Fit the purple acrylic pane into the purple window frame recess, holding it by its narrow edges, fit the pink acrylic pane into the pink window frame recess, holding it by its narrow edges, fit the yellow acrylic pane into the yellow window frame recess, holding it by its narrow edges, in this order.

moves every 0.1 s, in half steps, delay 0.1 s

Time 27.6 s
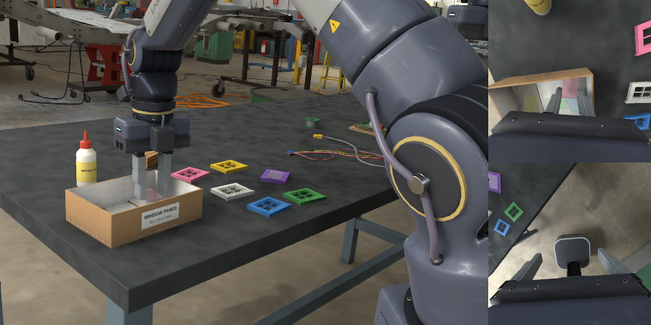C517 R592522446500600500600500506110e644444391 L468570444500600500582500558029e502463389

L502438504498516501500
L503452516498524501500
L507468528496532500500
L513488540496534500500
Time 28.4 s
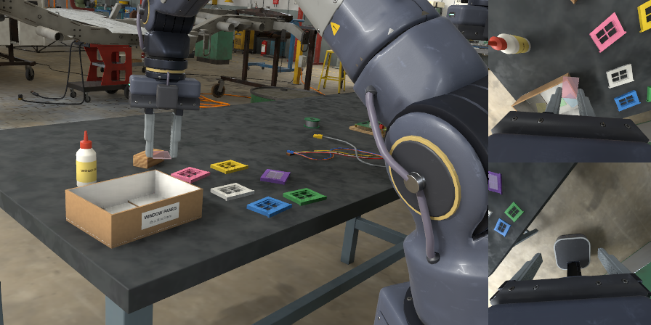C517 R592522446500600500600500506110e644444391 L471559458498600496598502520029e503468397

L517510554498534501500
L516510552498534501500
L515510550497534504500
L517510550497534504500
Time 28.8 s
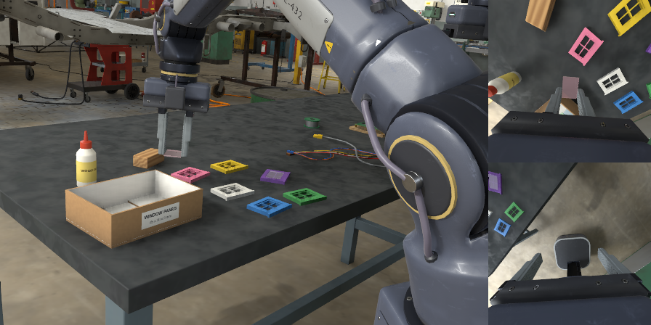C517 R592522446500600500600500506110e645444391 L474562470496600494600503493029e505478406

L516510548499534503500
L514510544499534503500
L512512539499534503500
L509514533499530503500
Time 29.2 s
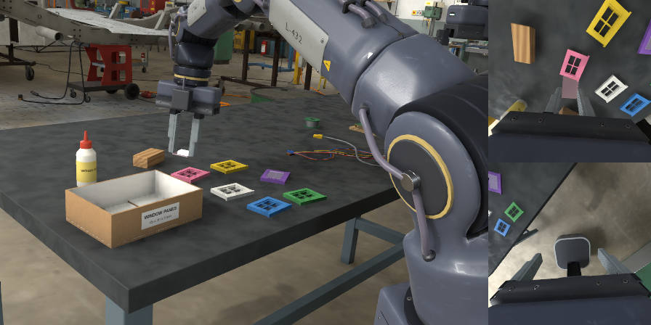C517 R592522446500600500600500506110e645444391 L477565481493600493594505467029e508487413

L509518529499526503500
L507516519499520503500
L505512506499512503500
hold
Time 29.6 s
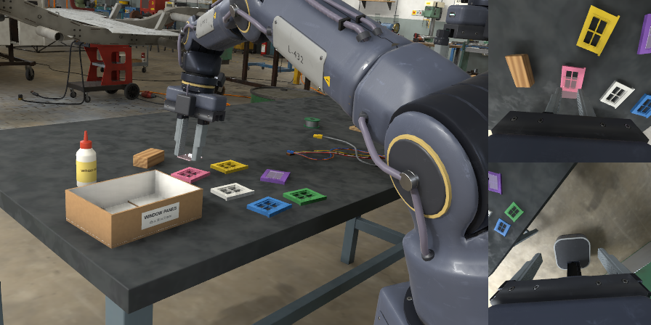C517 R592522446500600500600500506110e645444391 L478568486490599494587506451029e509493417

L501500497
L501498497502500499497
hold
hold
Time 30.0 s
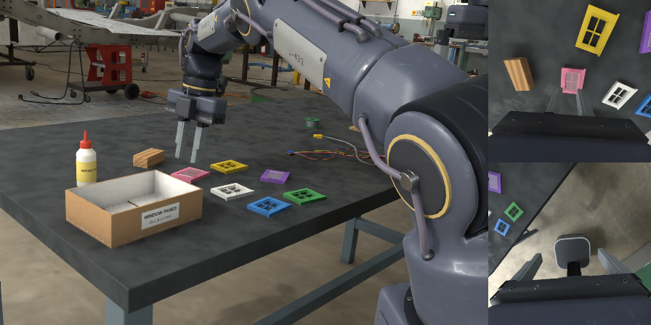C517 R592522446500600500600500506110e645444391 L478569486490599494586506450027e509493417

L502498499500500500496
hold
L503498496501500502497
hold
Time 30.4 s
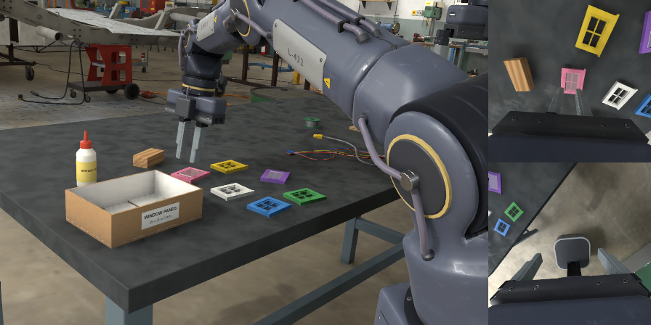C517 R592522446500600500600500506110e645444391 L478569486490599494586506450020e509493417

L501496497500500500497
hold
L504498498500500500497
L504498498
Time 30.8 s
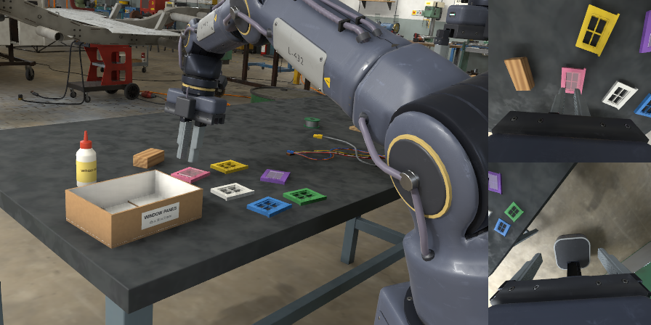C517 R592522446500600500600500506110e644444391 L478569486490599494586506450014e509493417

L501496497500500500497
hold
L501498497500500500497
hold
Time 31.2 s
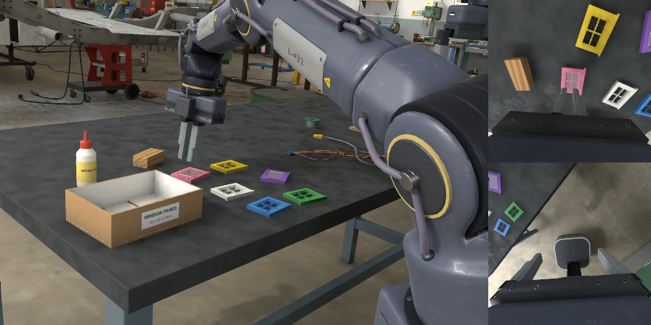C517 R592522446500600500600500506110e645444391 L478569486490599494586506450006e509493417

L503498496500500500532
L504498498504500498500
L504496500508500494500
L507496501513498489500
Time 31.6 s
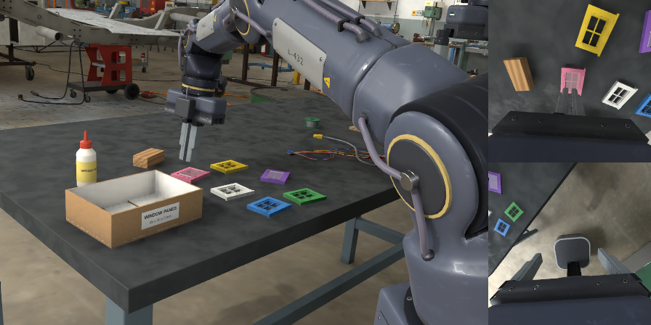C517 R592522446500600500600500506110e645444391 L478569486491600496586506450006e508492416

L508494503515498486500
L511494504517498485500
L511494504519498484500
L508496503515500486500
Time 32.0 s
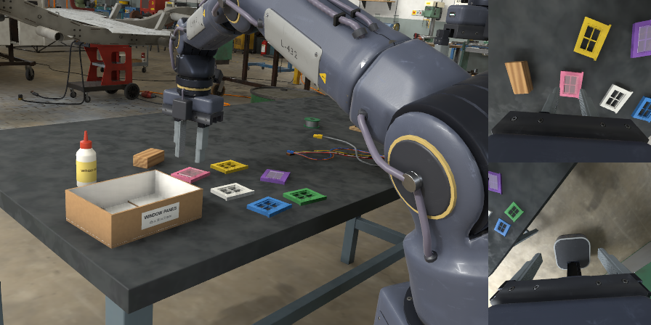C517 R592522446500600500600500506110e645444391 L480569488501600508587503452038e503487411

L505496502511500490500
L504496500506500495500
L504496498503500496500
hold
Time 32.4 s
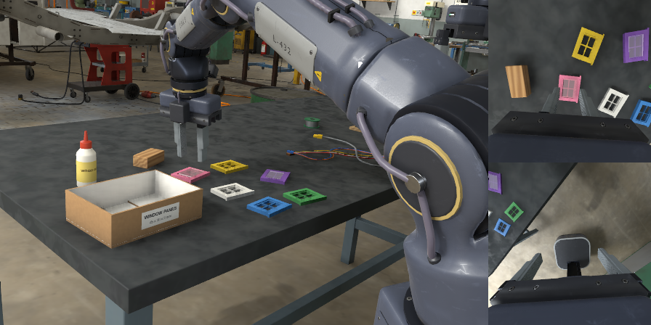C517 R592522446500600500600500506110e645444391 L481568488508599515588500452038e501487408

hold
hold
L502512499
L502526499502500499500
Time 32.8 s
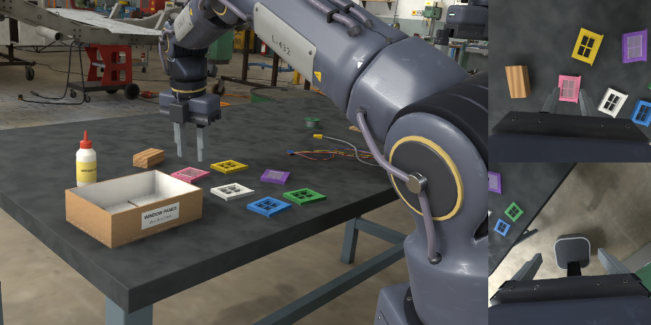C517 R592522446500600500600500506110e645444391 L481569488508599515588500452038e501487409

L502528499
L504520498
L504510498
hold
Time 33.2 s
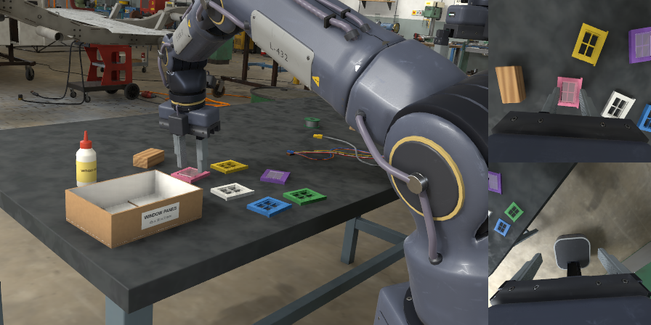C517 R592522446500600500600500506110e645444391 L481575488509598516588500452038e500490409

L501498497
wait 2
L501502497
L501506497
hold
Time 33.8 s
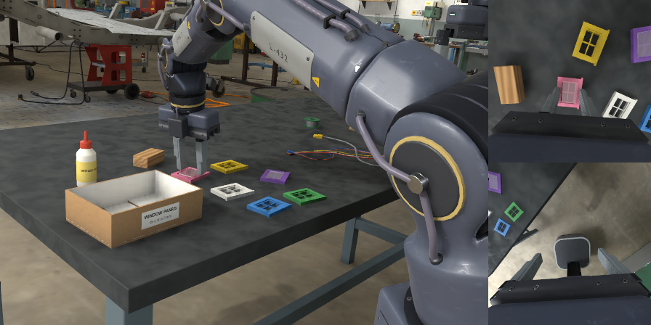C517 R592522446500600500600500506110e645444391 L480576488509598516588500452038e500490409

hold
hold
L504498498501498502497
hold
L504498498500500500496
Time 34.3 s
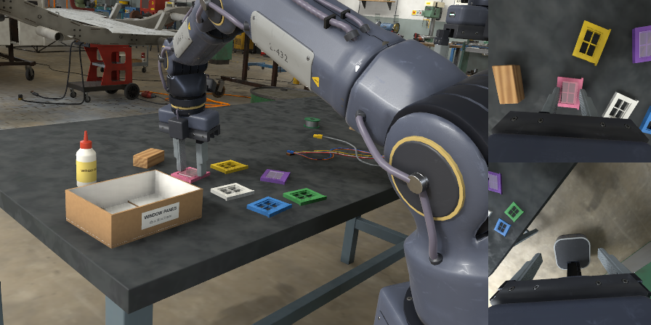C517 R592522446500600500600500506110e644444391 L481576488508598516588501453038e500490409

hold
L501498497500500500497
hold
L501498497500500500497
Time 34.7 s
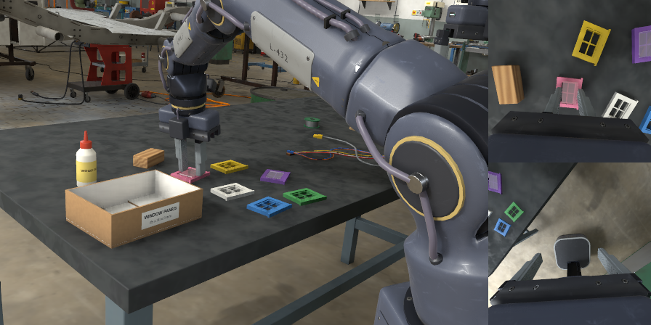C517 R592522446500600500600500506110e644444391 L481576488508598516588500452029e500490409

hold
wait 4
L500490500506502499500
L499480498514502498500
L498470496521502497500
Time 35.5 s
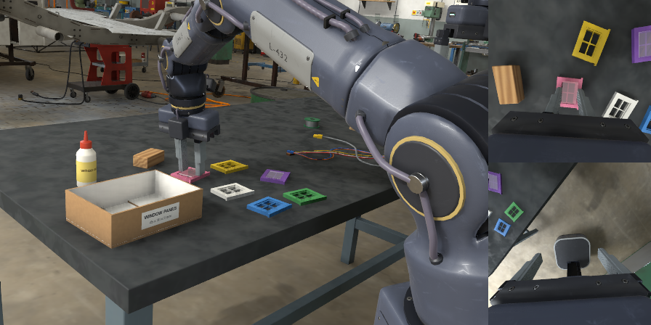C517 R592522446500600500600500506110e644444391 L480575488509598519588501452029e498487407

L499468498522502496500
L500474500519502498500
L499482498513500498500
hold
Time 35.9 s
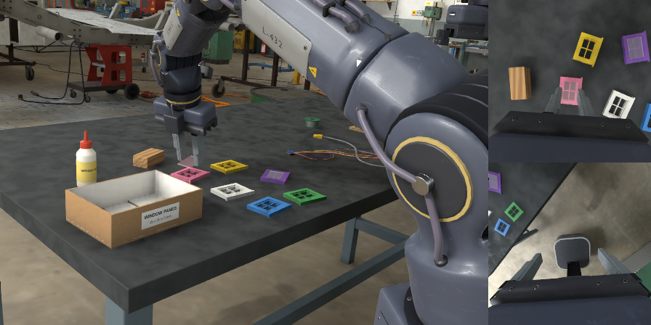C517 R592522446500600500600500506110e645444391 L480569488511594533587507451029e495482400

L502494499
hold
hold
L501512497
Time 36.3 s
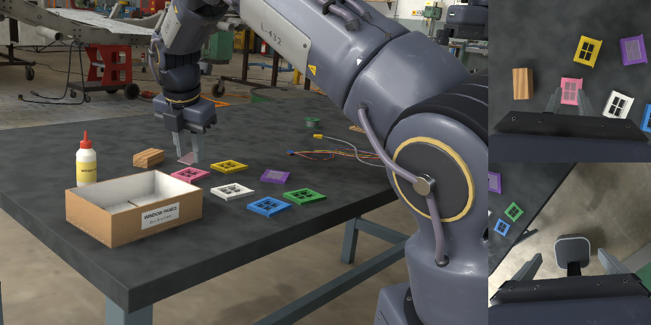C517 R592522446500600500600500506110e644444391 L480569488511593534587507452029e495481400

L501524497
L501524497
L502514499
L501508497
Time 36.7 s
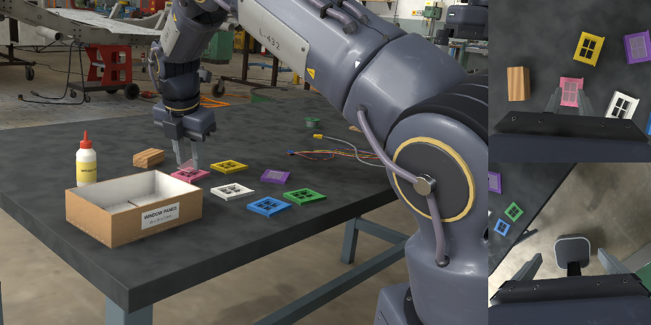C517 R592522446500600500600500506110e645444391 L479573488512593534587507452029e494484401

hold
hold
hold
L502500499
L502502499
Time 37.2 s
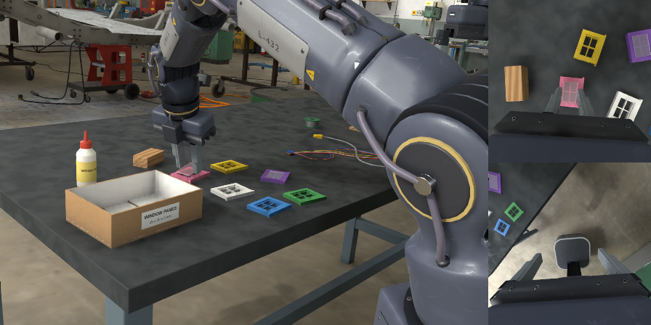C517 R592522446500600500600500506110e645444391 L479574488511593534587507452029e494484401

L502502499
L501500497
hold
L503498496500502500500
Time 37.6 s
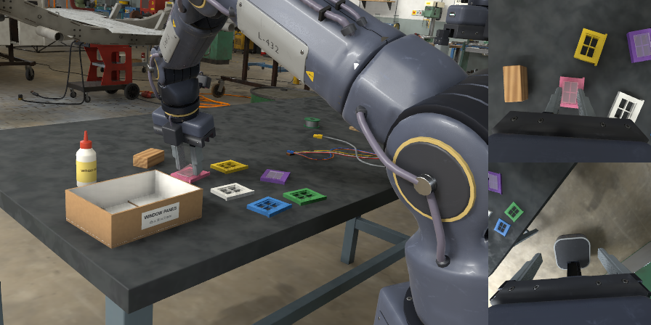C517 R592522446500600500600500506110e645444391 L479575488511593534587507452029e494485401

L505498497497502499500
L505498497493500499500
L504500498488500499500
L501502497488502497500
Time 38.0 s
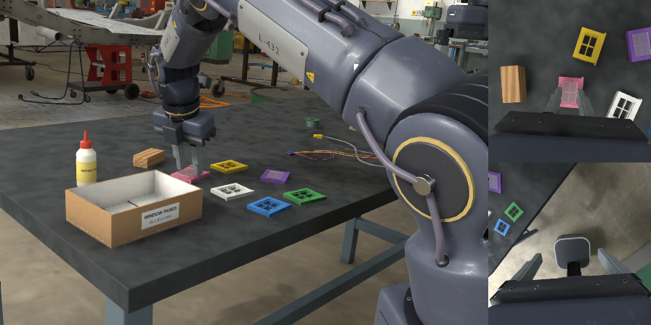C517 R592522446500600500600500506110e645444391 L480575488513595529587504451029e495486403

L503500496490502498500
L501500497494500501500
L501500497494500505500
L501500497490500507500
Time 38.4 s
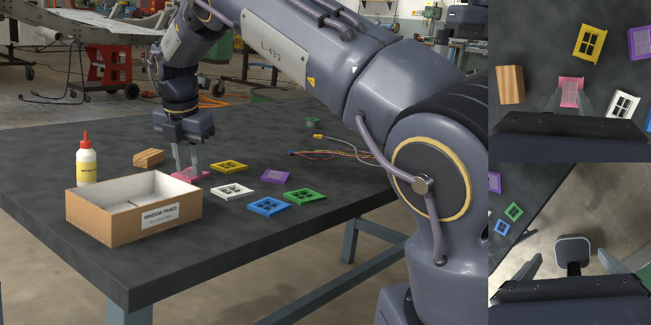C517 R592522446500600500600500506110e645444391 L479576488512597523587501450029e496489406

L501500497490500507500
L501500497492500506500
hold
L504498498498500501500
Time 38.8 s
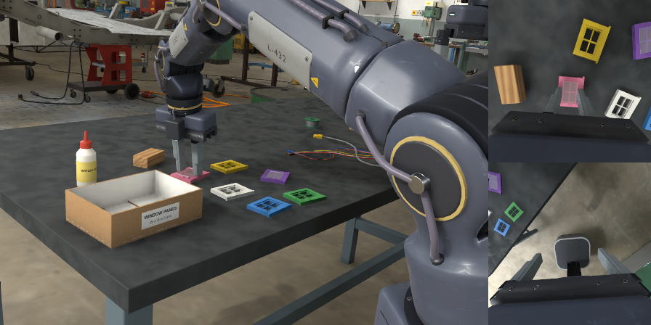C517 R592522446500600500600500506110e644444391 L479576488509598517586501450029e499490409

hold
hold
L501498497500500500508
hold
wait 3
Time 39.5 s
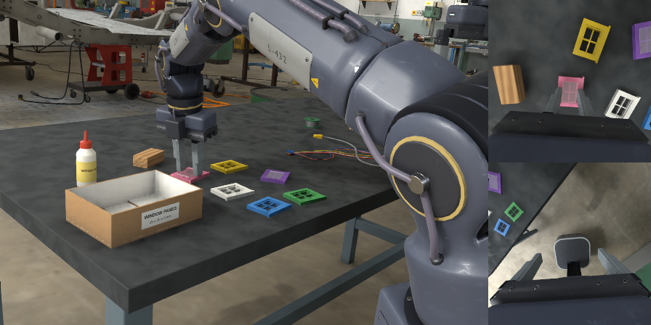C517 R592522446500600500600500506110e645444391 L479576488509598516587500450036e499490409

hold
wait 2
L501480497501502502513
L500460491497506504500
L492450470495512507500
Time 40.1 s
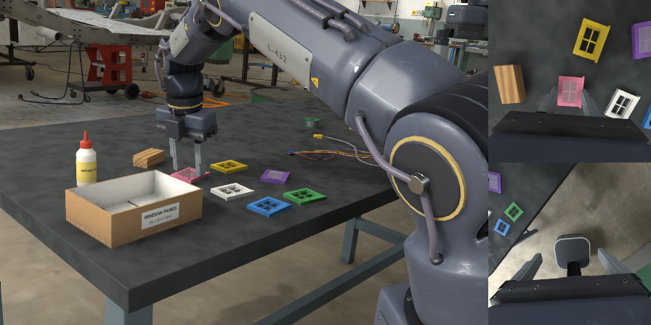C517 R592522446500600500600500506110e644444391 L479573488508598516586501449050e500488408

L484450448492518511500
L477460424490522511500
L473476411488522512500
L470484404488520512500
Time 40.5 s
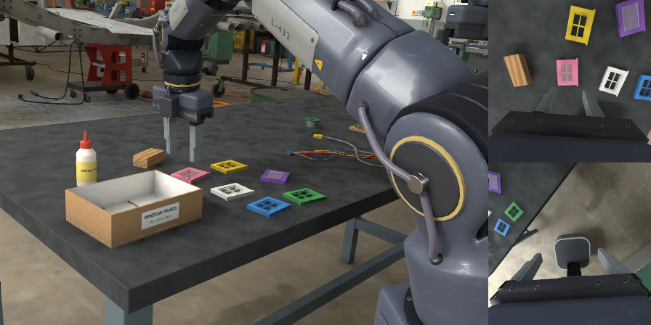C517 R592522446500600500600500506110e644444391 L475564475502600508578503437050e499476399

L470482406490520511500
L470482406490522511500
L470482406490522511500
L469482408489520510500
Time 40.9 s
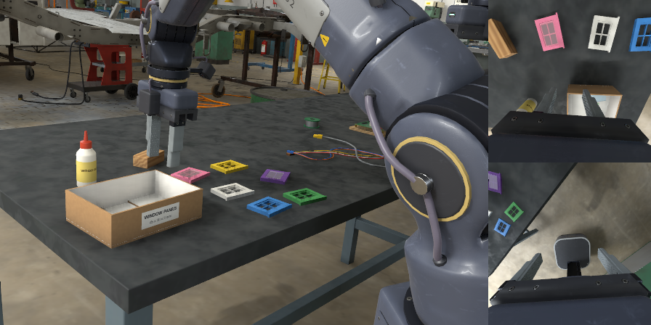C517 R592522446500600500600500506110e644444391 L468561454494600501566505425050e498465387

L468482405488520512500
L470482406488520512500
L472484409488520512500
L475496419490520511500
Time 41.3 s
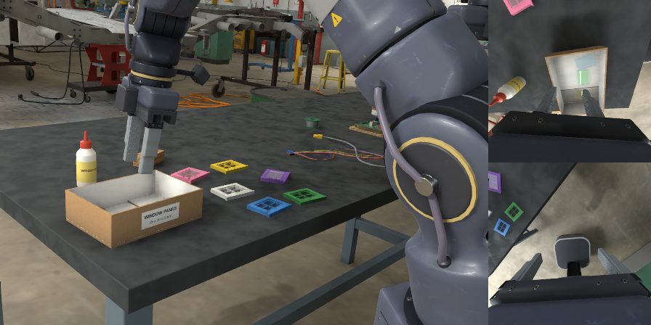C517 R592522446500600500600500506110e644444391 L461558433485599494553503415050e500456376

L479508437491520509500
L486518462492514506500
L495522480494508505500
L501514493497504504500
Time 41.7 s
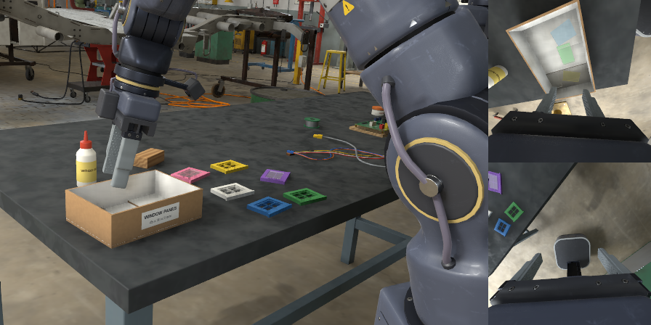C517 R592522446500600500600500506110e644444391 L457560422478597490542500409050e501455374

hold
hold
hold
L500512500
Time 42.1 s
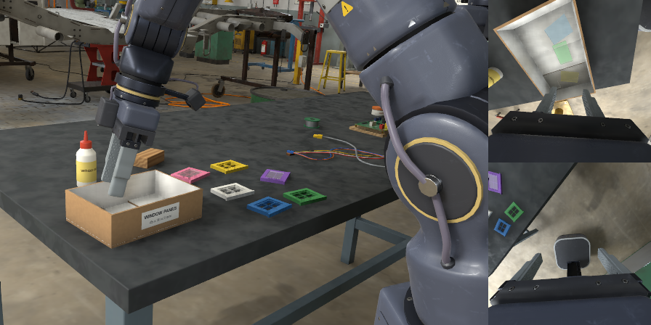C517 R592522446500600500600500506110e644444391 L457562421477597490541500409050e501455374

L498530501501500502500
L499542498
L502542499
L502536499
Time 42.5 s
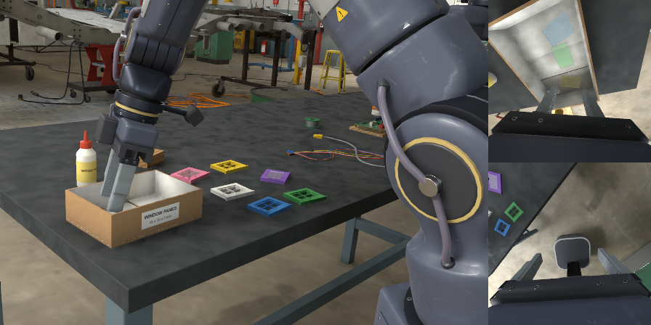C517 R592522446500600500600500506110e644444391 L457570422476597490541500409050e498459378

L504524498
L503510496
hold
L502498499
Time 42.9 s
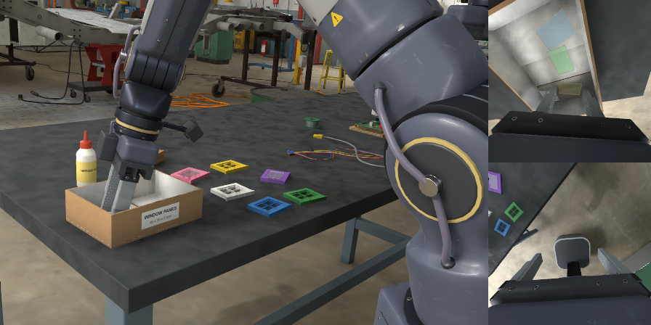C517 R592522446500600500600500506110e644444391 L457574421476597490541500409050e497460379

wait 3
L501504497
L501508497
L501506497
hold
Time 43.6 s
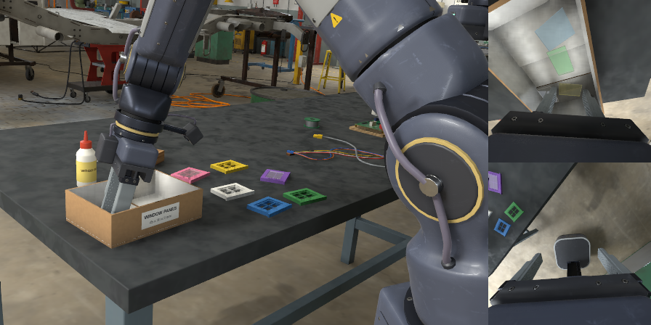C517 R592522446500600500600500506110e644444391 L457575421476597490541500409050e497461380

hold
hold
L501498497500500500497
L502498499500500500496
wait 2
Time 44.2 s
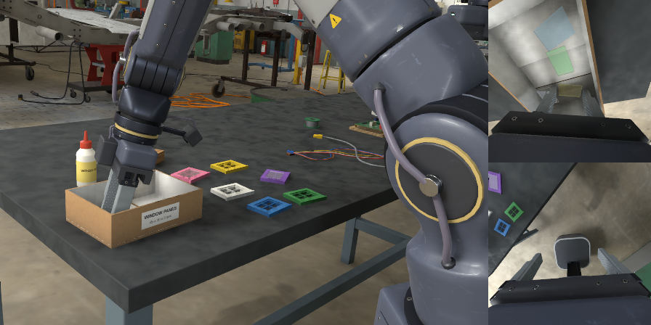C517 R592522446500600500600500506110e644444391 L457575421476597490541500409046e497461380

L501496497500500500497
hold
L502498499500500500497
hold
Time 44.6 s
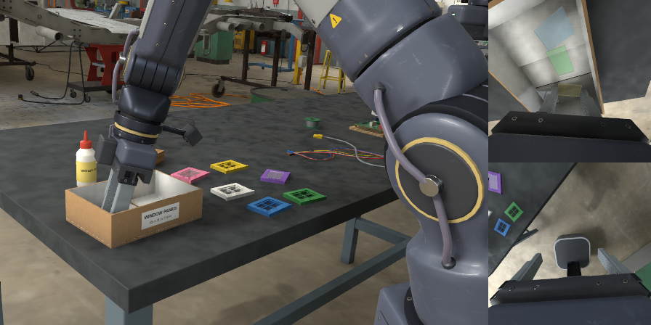C517 R592522446500600500600500506110e644444391 L457575421476597490541500409042e497461380

L502498499500500500497
hold
L501498497500500500497
hold
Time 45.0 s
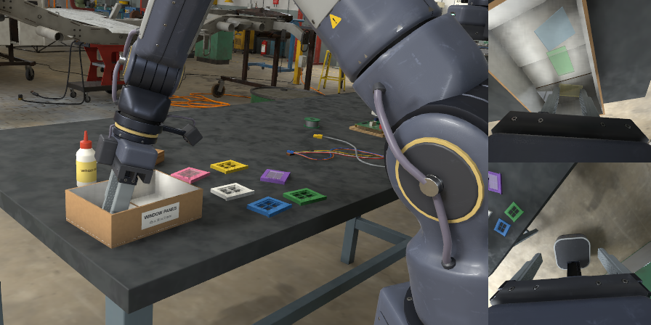C517 R592522446500600500600500506110e644444391 L457575421477597489541500409036e497461380

L504498498500500500497
hold
L502498499501500502497
hold
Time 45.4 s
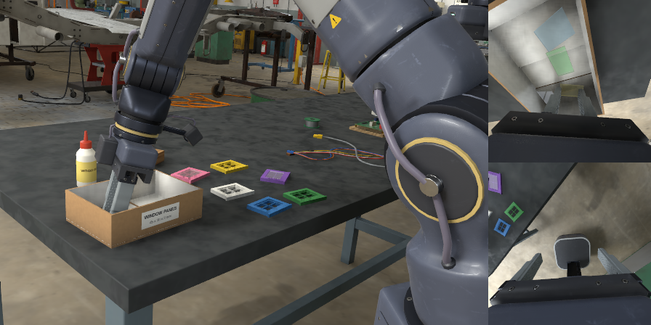C517 R592522446500600500600500506110e644444391 L457575421476597490541500409030e497461380

L501498497500500500497
hold
L501498497500500500497
hold
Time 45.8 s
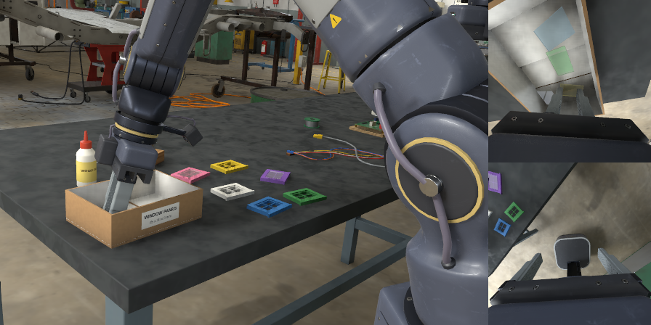C517 R592522446500600500600500506110e644444391 L457575421476597489541500409024e497461380

L502498499500500500497
hold
L502498499500500500497
hold
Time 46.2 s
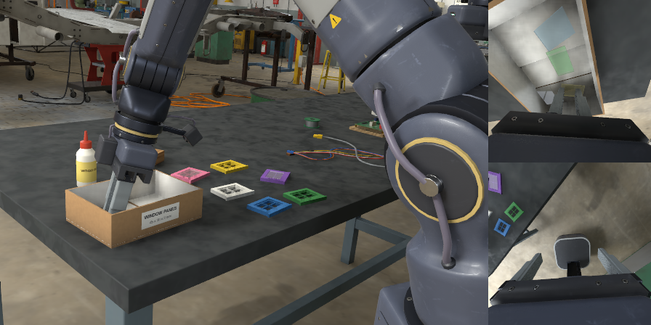C517 R592522446500600500600500506110e644444391 L457575421477597489541500409018e497461380

L502498499500500500497
hold
L503498496501500502497
hold
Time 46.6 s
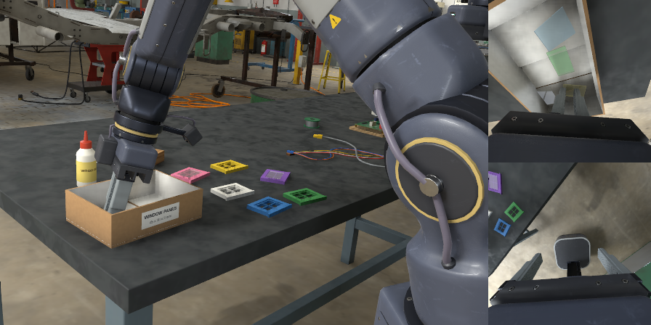C517 R592522446500600500600500506110e644444391 L457575421476597489541500409012e497461380

L502498499500500500497
hold
L501498497500500500497
hold
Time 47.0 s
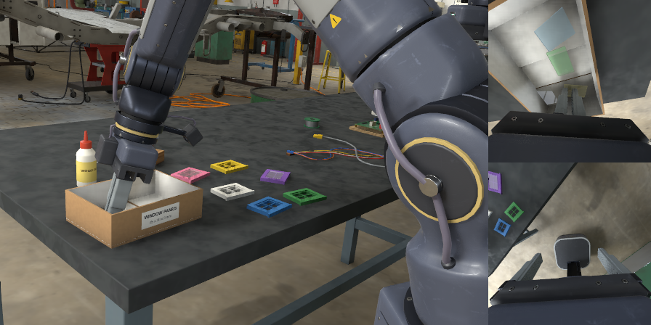C517 R592522446500600500600500506110e644444391 L457575421476597489541500409000e497461380

hold
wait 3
L502492499500500500540
L502488499500500500540
L502490499500500500540
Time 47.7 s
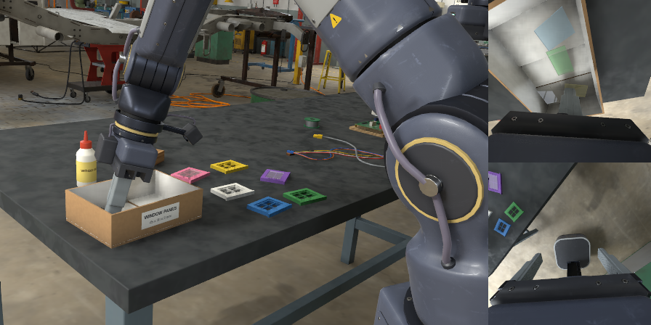C517 R592522446500600500600500506110e644444391 L457574421476597489541500409004e497461380

L504496498500500500540
L502498499500500500532
hold
hold
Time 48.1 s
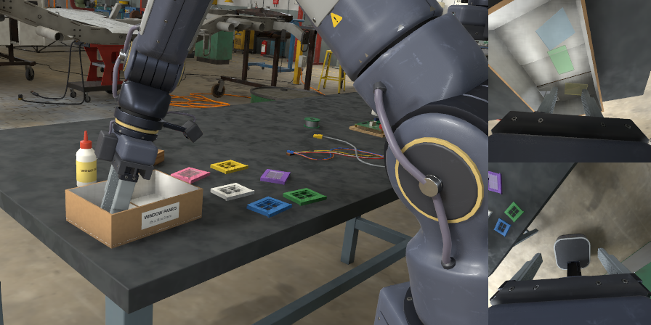C517 R592522446500600500600500506110e644444391 L457574421477597489541500409050e497461380

hold
L503482496
L503462496
L502444499
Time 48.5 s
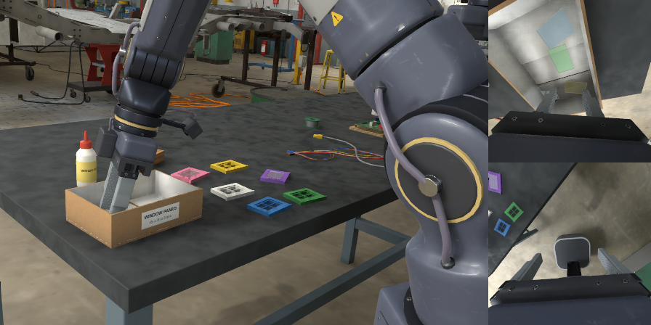C517 R592522446500600500600500506110e644444391 L457570421476597489541500409050e498459378

L502436499
L502446499
L504464498
L504490498
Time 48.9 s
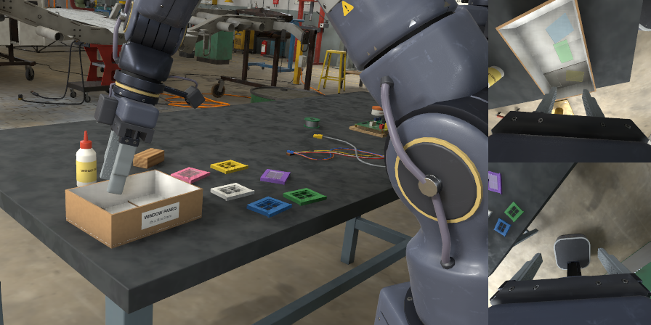C517 R592522446500600500600500506110e644444391 L457559421477597489541500409050e501455373

L501510497
L501512497
hold
hold
